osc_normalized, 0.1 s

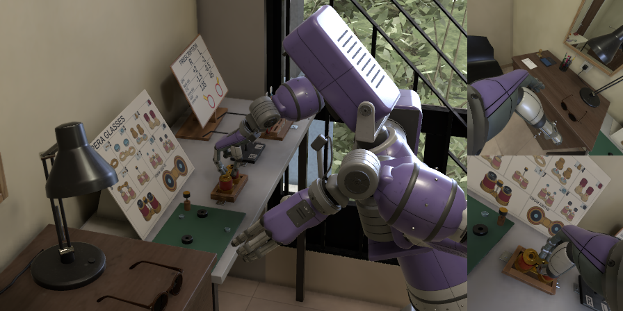R 477 -390 63, 1 1 -100, 97 -24 1, 13, tips 16 32 125, 24 59 125, 6 60 125, -10 44 55. L 296 363 382, 48 -57 -67, -62 -76 20, 96, tips 15 12 123, 21 -106 124, 4 -106 125, -13 -107 122. Base. Camera 162 1536 1169, 14 -87 -48, -99 -14 -2

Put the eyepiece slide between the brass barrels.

[0.000, 0.000, 0.016, 0.000, 0.000, 0.010, 0.68, 0.001, -0.008, 0.001, 0.001, 0.008, 0.001, 0.000, 0.008, 0.001, 0.000, 0.000, 0.000, 0.000, 0.000, 0.000, 0.000, 0.000, 0.000, -1.00, 0.000, 0.000, 0.000, 0.000, 0.000, 0.000, 0.000, 0.000, 0.000, 0.000, 0.000, 0.000, 0.000, 0.000, 0.000]
